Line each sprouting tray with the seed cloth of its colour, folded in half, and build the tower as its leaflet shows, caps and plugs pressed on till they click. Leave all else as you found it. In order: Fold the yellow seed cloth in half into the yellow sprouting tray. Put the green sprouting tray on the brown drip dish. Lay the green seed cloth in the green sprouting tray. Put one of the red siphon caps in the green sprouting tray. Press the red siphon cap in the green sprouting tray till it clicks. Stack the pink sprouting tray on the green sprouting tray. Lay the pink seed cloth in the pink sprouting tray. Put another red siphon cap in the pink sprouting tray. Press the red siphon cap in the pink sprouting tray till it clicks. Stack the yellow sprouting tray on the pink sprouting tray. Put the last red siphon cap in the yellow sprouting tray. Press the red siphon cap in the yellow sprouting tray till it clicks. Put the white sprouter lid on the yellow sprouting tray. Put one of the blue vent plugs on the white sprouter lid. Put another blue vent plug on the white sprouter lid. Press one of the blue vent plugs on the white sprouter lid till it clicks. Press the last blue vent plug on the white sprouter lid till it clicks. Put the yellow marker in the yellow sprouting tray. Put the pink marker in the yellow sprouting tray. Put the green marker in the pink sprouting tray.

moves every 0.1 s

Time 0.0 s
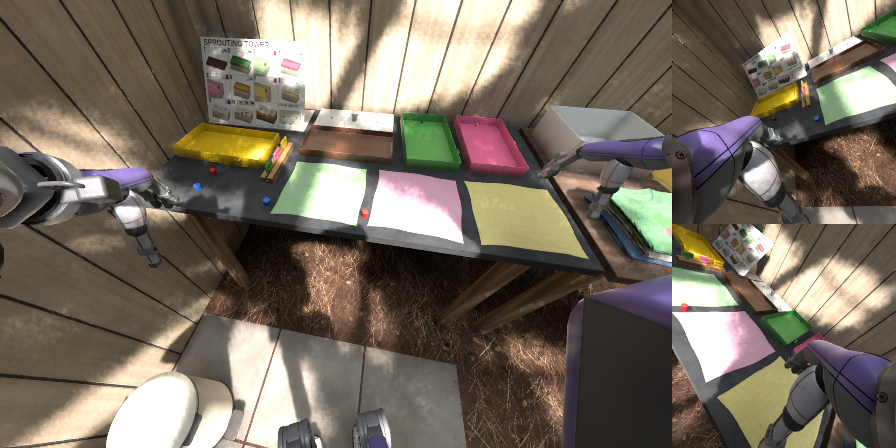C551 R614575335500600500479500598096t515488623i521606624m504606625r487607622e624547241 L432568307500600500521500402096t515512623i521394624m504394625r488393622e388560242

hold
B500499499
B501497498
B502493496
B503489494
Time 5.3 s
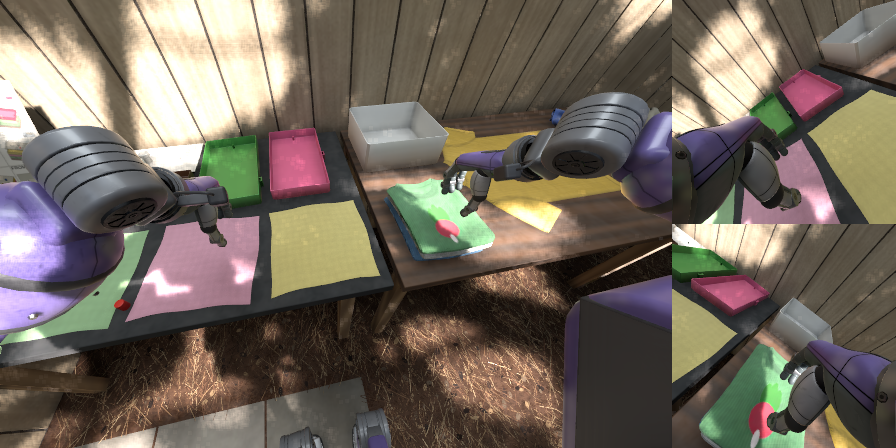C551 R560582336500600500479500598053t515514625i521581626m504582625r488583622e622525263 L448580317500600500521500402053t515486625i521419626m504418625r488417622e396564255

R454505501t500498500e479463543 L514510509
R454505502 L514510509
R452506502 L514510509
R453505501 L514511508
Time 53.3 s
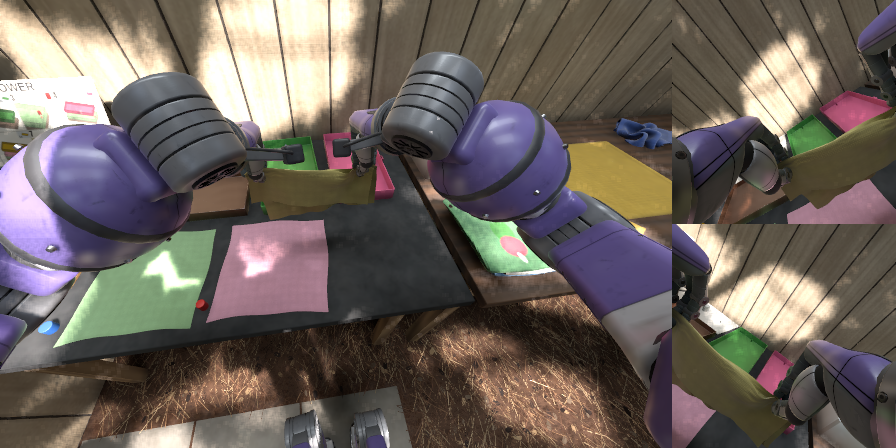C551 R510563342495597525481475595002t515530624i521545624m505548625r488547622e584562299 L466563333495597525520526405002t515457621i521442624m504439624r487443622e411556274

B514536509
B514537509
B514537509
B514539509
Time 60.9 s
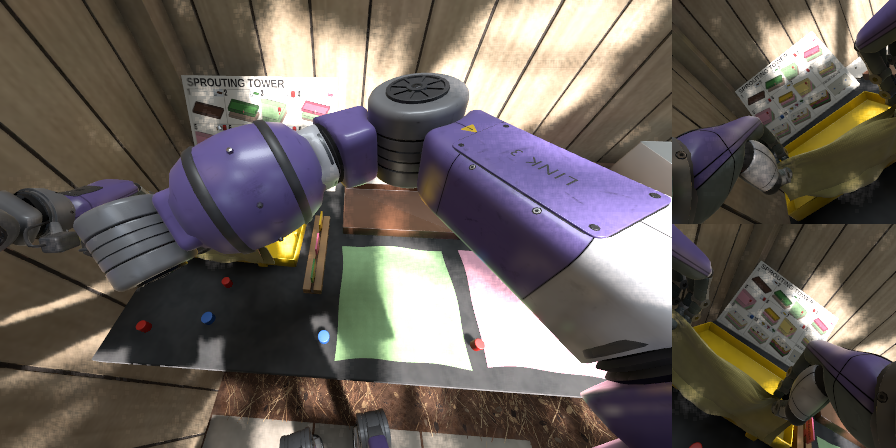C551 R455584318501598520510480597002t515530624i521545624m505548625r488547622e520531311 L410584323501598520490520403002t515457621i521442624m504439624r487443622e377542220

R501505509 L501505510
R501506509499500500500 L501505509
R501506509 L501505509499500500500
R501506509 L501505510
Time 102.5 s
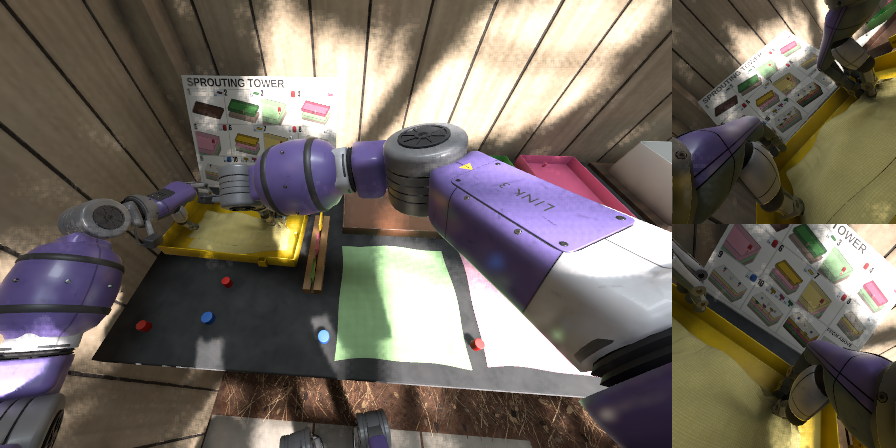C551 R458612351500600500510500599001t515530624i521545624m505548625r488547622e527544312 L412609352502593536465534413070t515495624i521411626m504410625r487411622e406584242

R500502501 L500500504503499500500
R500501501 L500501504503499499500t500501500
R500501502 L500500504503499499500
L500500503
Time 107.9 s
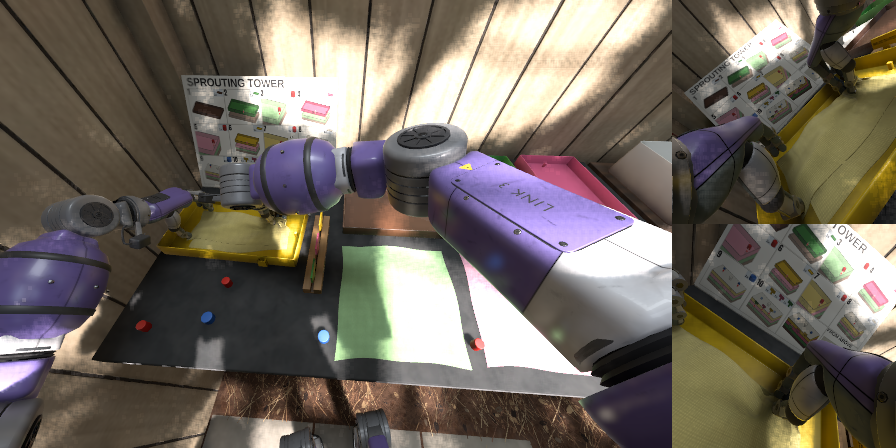C551 R458612351500600500510500599001t515530624i521545624m505547625r488547622e527544312 L410610345501597523463522410070t515496624i521411626m504410625r487411622e403581241

L501503497498500500500
L501503497
L501502497499500500500
L501502497498500500500
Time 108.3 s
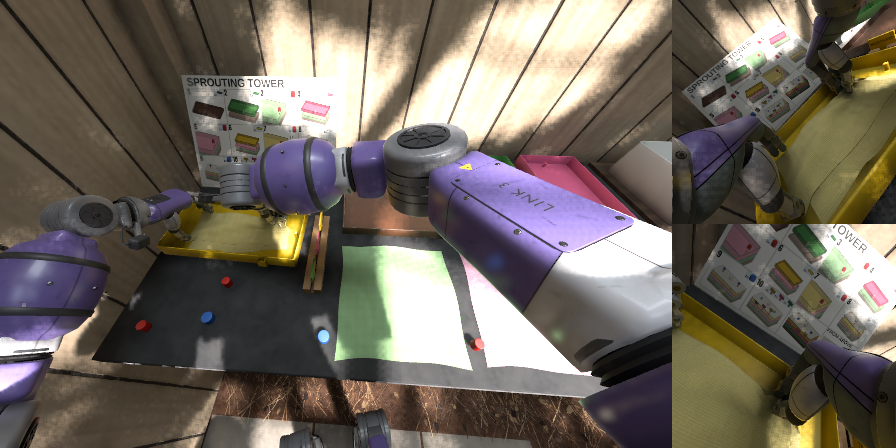C551 R458612351500600500510500599001t515530624i521545624m505547625r488547622e527544312 L410611344501598521463520409071t515497624i521411626m504410625r487411622e402581241

L501503497
L500503498499500500500t501501501
hold
hold
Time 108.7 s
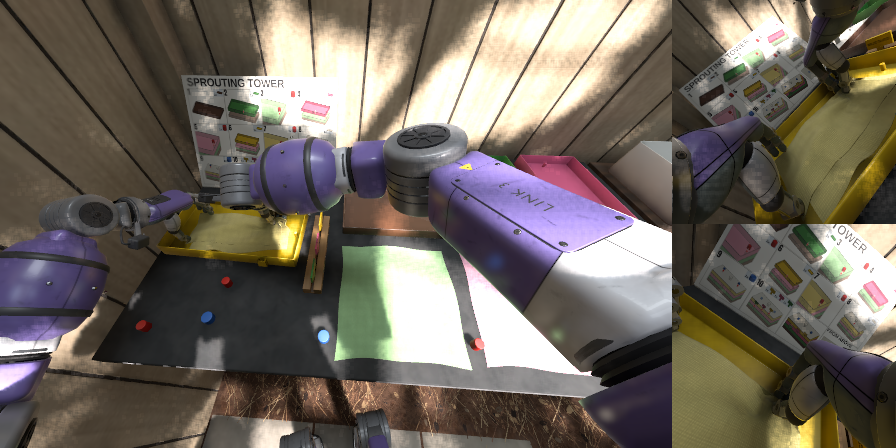C551 R458612351500600500510500599001t515530624i521545624m505548625r488547622e527544312 L411611343501598519463518409071t515496625i521411626m504410625r487411622e402581241

Lt501501500
hold
L500499500
L500497500
L500495501
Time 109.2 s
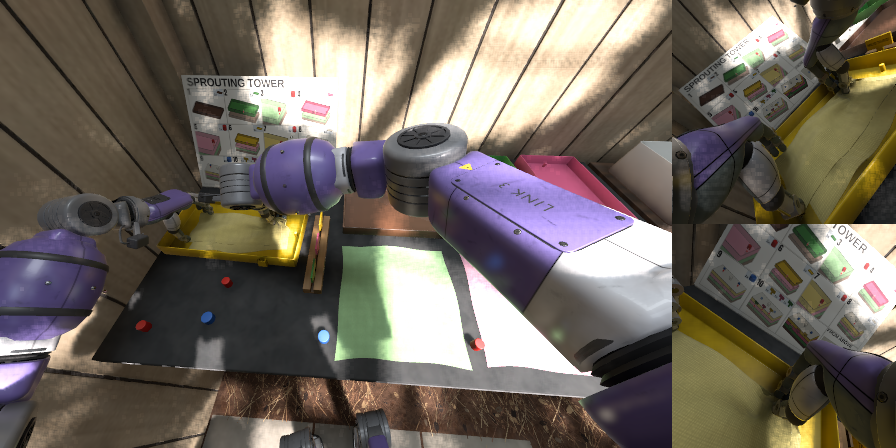C551 R458612351500600500510500599001t515530624i521545624m505547625r488547622e527544312 L411610343501598519463518409071t516497625i521411626m504410625r487411622e402581241

L500493500t499500500
L500494500t499499500
hold
hold
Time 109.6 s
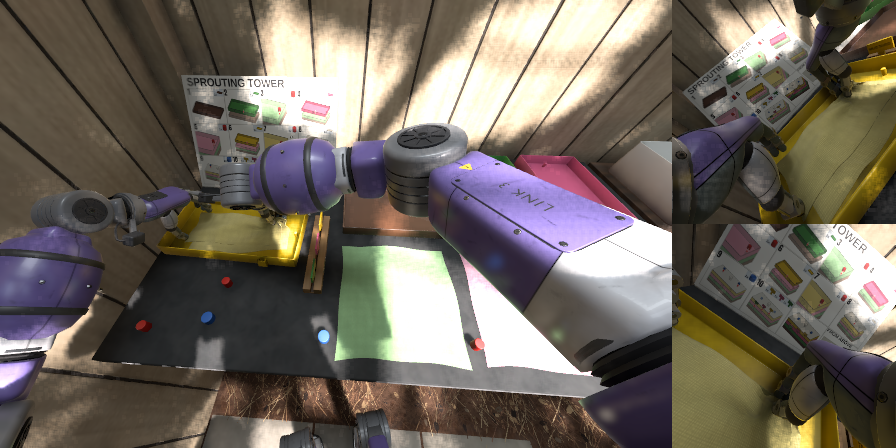C551 R458612351500600500510500599001t515530624i521545624m505547625r488547622e527544312 L411608343501598519463518409071t515496625i521411626m504410625r487411622e402580241

hold
L499500500499498500500t500496500i500504500m500506500r500505500
L499501499498496500500t500490500i500509500m500511500r500511500
L499501499497495499500t500489500i500510500m500512500r500512500
L498501499497495499500t500490500i500510500m500512500r500512500
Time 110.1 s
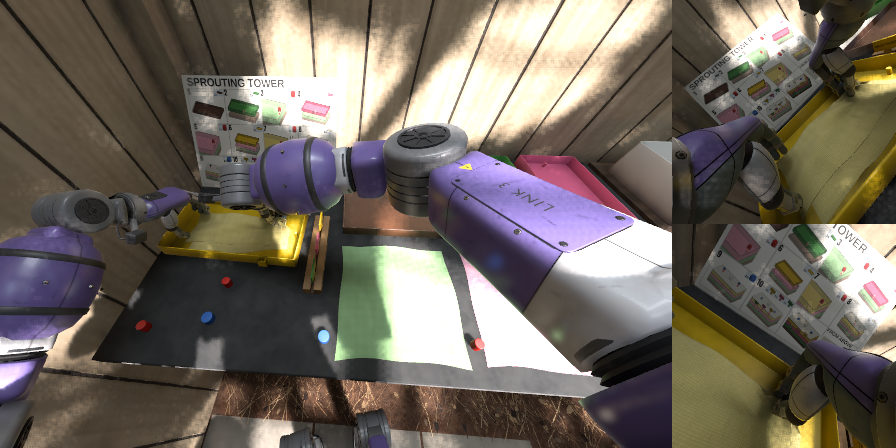C551 R458612351500600500510500599001t515530624i521545624m505547625r488547622e527544312 L410608342501599517467516407054t515488625i521418626m504420625r487420622e402580241

L497501499497495500500t500490500i500512500m500505500r500505500
L498501498498495500500t500491500i500506500m500505500r500506500
L499501498498495499500t500497500i500506500m500504500
L498501499497496499500m500501500
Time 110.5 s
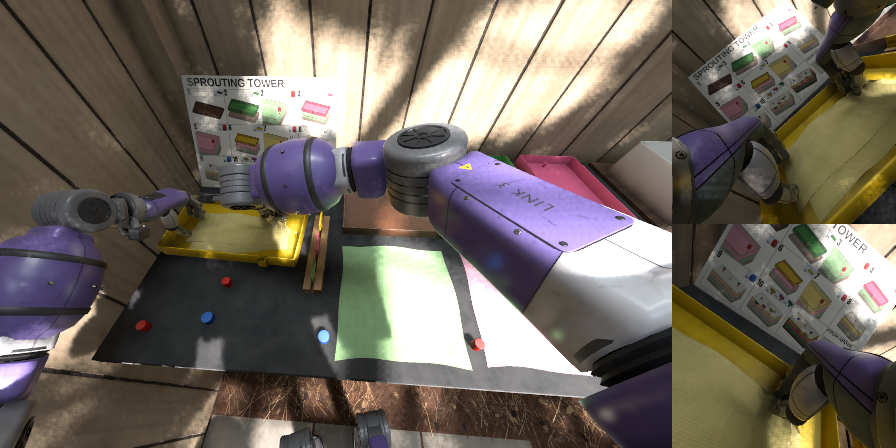C551 R458612351500600500510500599001t515530624i521545624m505547625r488547622e527544312 L409609342500599513474513404036t515478625i521428626m504427625r487428622e402581241

L498500499497496500500t500496499i500505499m500502500
L498500499497496500500t500498500i500501500
L498501498497495500500t500496499i500502499
L498501499498495500500t499500500i500498500
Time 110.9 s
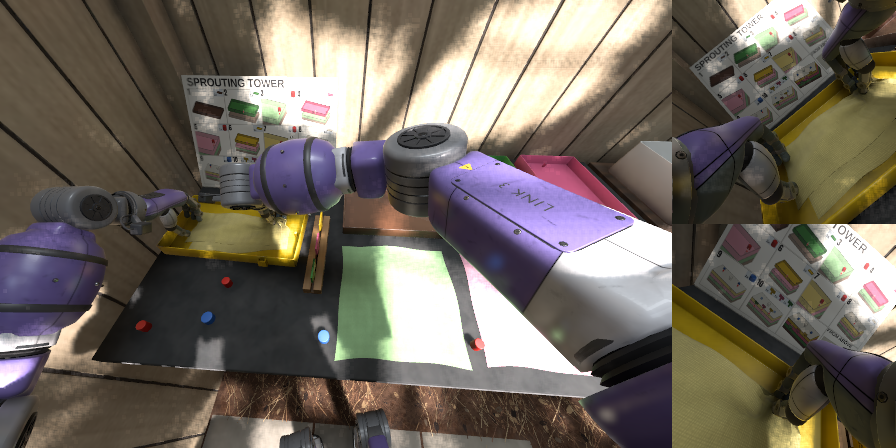C551 R458612351500600500510500599001t515530624i521545624m505547625r488547622e527544312 L408609341500600509480509402032t515477624i521431625m504429625r487429622e402580242

L498501499498495500500t499500500
L498501499497496499500t500501500
L498501499497496499500
L498501499497496500500
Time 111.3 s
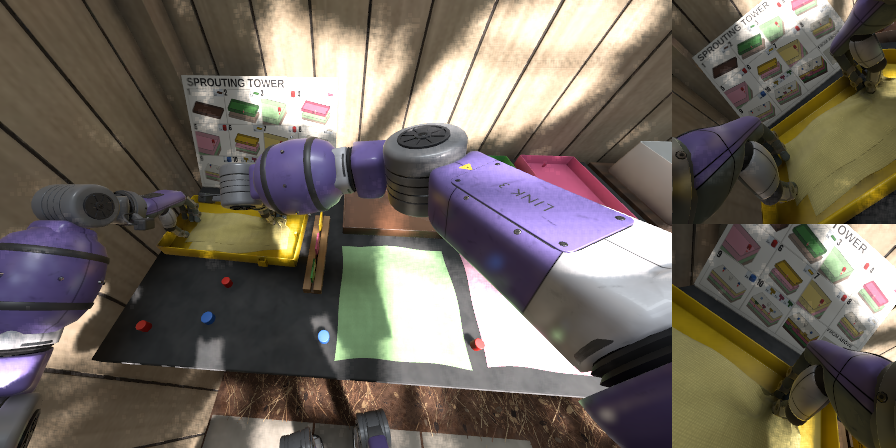C551 R458612351500600500510500599001t515530624i521545624m505547625r488547622e527544312 L408609340500600505488505401032t515477624i521430625m504429625r487429622e402580242

L499501499498497500500
hold
hold
hold
L500502500
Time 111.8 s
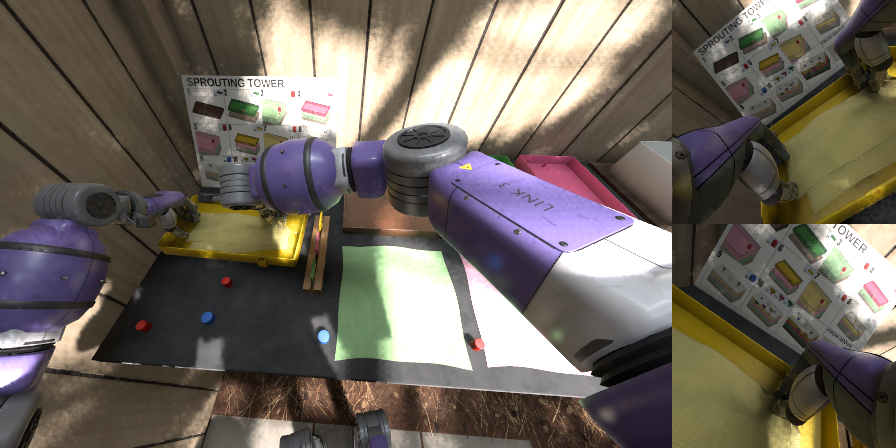C551 R458612351500600500510500599001t515530624i521545624m505547625r488547622e527544312 L407609340500600503490503401032t515477624i521430625m504429625r487429622e403580243

L500505500501501500500
L500506500
L500505500
L500503500
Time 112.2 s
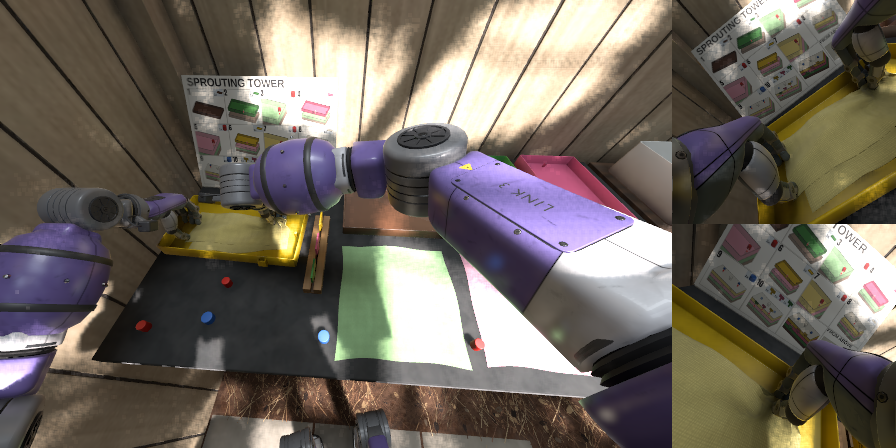C551 R458612351500600500510500599001t515530624i521545624m505547625r488547622e527544312 L407611340500600504489504401032t515477624i521430625m504429625r487429622e403581242

hold
hold
L500501500
L500502501
L500503501
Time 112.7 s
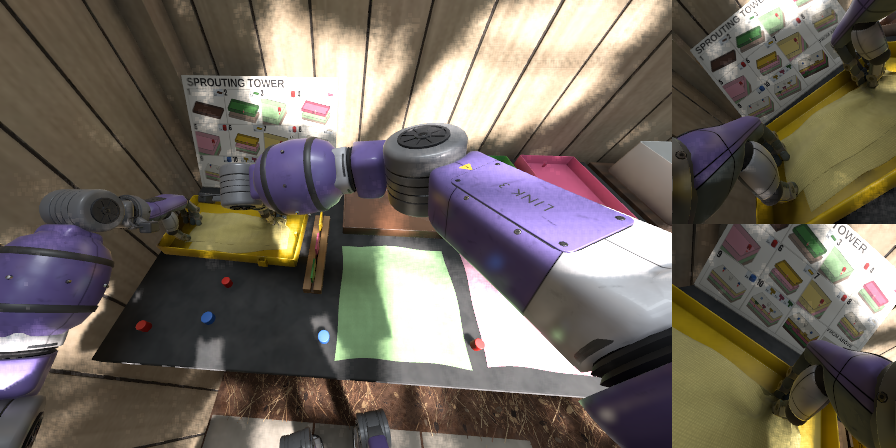C551 R458612351500600500510500599001t515530624i521545624m505547625r488547622e527544312 L407612340500600504489504401032t515477624i521430625m504429625r487429622e403581242

L500503500
L500503500
L500503500
L500504500
L500504500
Lt500500501
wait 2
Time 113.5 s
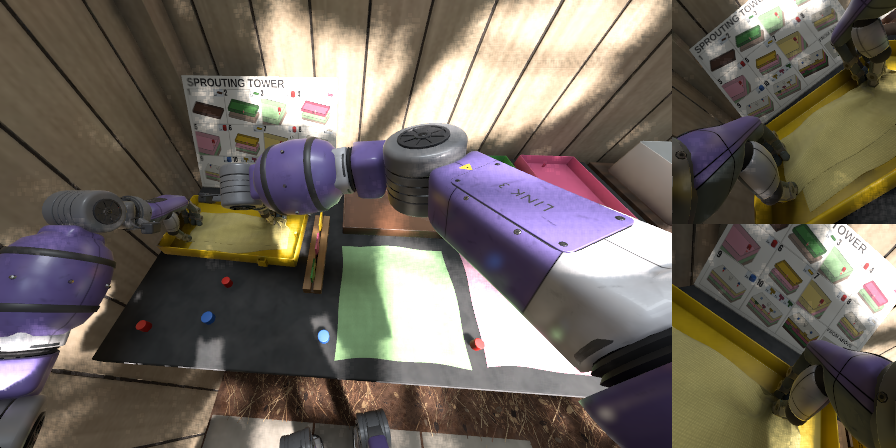C551 R458612351500600500510500599001t515530624i521545624m505548625r488547622e527544312 L407613340500600504489504401032t515477624i521430625m504429625r487429622e403581242

L500504500
hold
Lt500497500i500502500m500503500r500504500
Lt500494500i500505500m500505500r500506500
Lm500505500
L500503500t501494500i500505500m500505500r500506500
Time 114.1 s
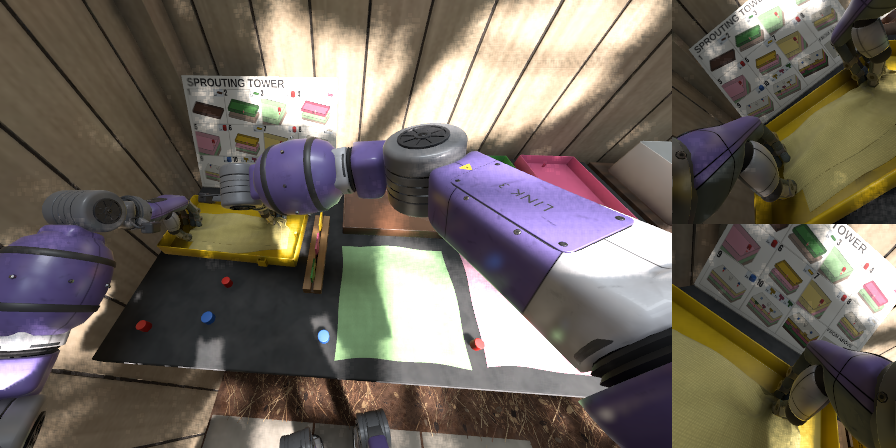C551 R458612351500600500510500599001t515530624i521545624m505548625r488547622e527544312 L407612340500600504489504401026t514474625i521432625m504433625r487433622e403581242

Lt501495500i500505500m500505500r500506500
Lt501495500i500505500m500505500r500506500
L500504500t500495500i500505500m500505500r500506500
Lt500495500i500506500m500505500r500506500
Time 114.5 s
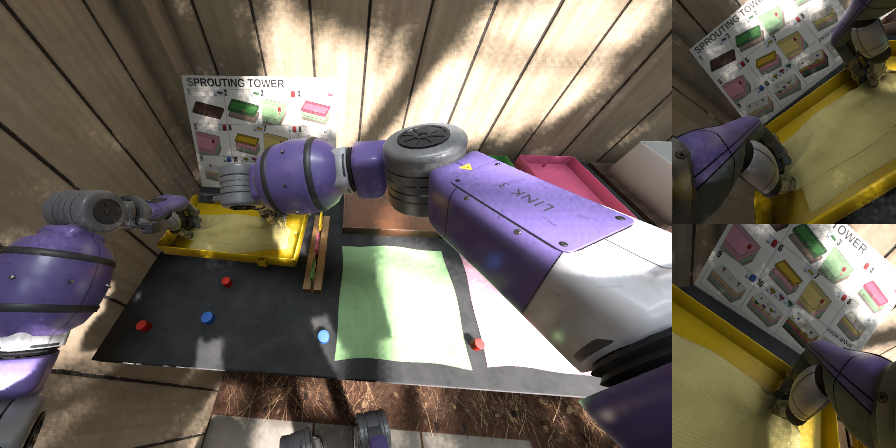C551 R458612351500600500510500599001t515530624i521545624m505548625r488547622e527544312 L407612340500600504489504401013t515467625i521438626m504439625r487441622e403581242

Lt500495500i500506500m500505500r500506500
Lt500495500i500506500m500505500r500506500
Lt500494500i500506500m500505500r500506500
Lt500494500i500507500m500505500r500506499
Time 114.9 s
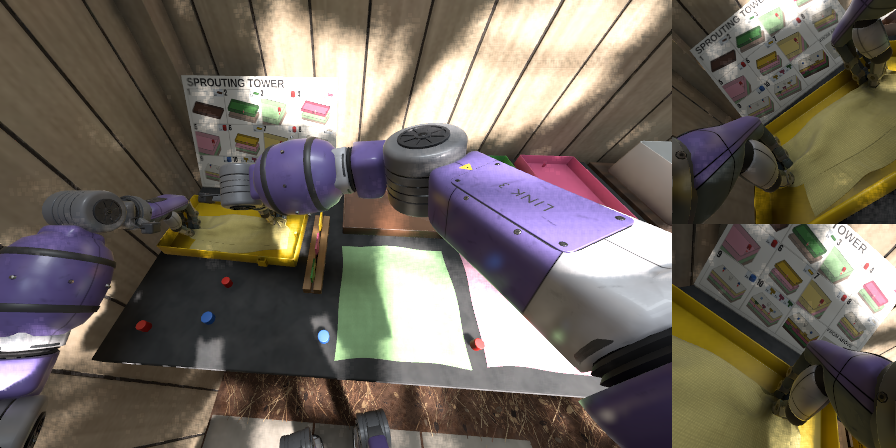C551 R458612351500600500510500599001t515530624i521545624m505547625r488547622e527544312 L407612340500600505489505401002t515462625i521444626m504445626r487448622e403581242

L500504499t500493500i500507499m500505500
Lt500493499i500503499m500506500
L500504499t501496498i500504498m500502499
Lt501491497i499508498m500503498
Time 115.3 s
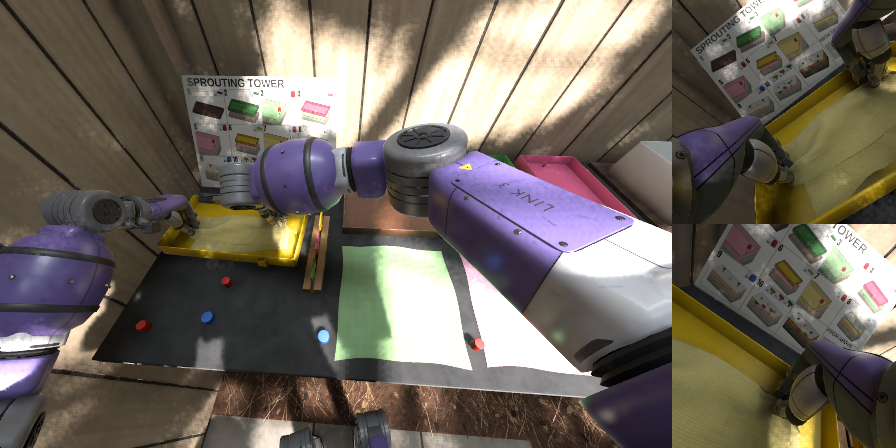C551 R458612351500600500510500599001t515530624i521545624m505547625r488547622e527544312 L407612340500600505489505401000t515460626i522445626m504449627r487452621e403581242

Lt501487495i499511496m500503497
Lt501486495i499511496
hold
Li498510497
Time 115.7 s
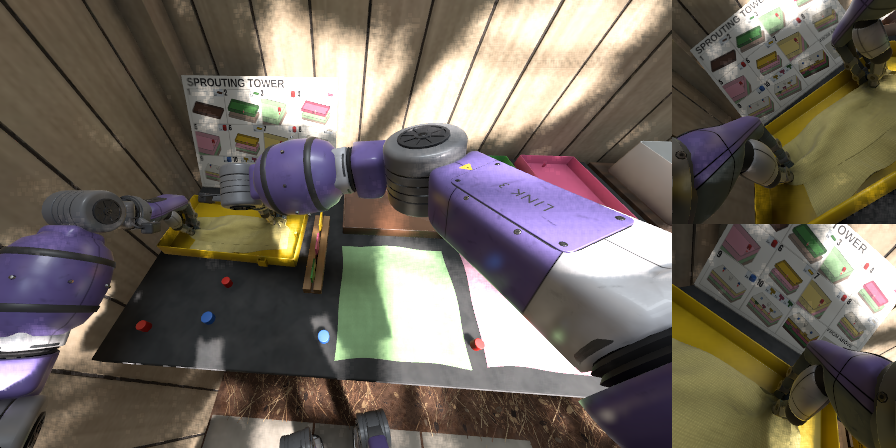C551 R458612351500600500510500599001t515530624i521545624m505547625r488547622e527544312 L407612340500600505489505401000t515459625i522447626m504451624r487452621e403581242

L500504499
hold
hold
Lm500501500
hold
hold
hold
L499504499
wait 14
